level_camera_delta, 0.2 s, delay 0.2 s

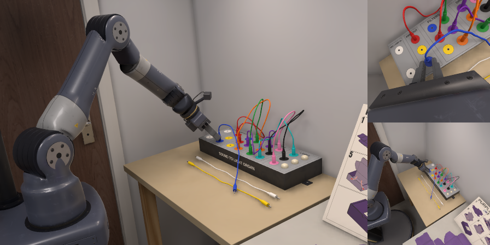R 63 475 1318, 61 78 14, 23 -1 -97, 19. Base. Camera 554, -3 30 95, 99 11 0

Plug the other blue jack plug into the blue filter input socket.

R455460476493493507500 B500500500
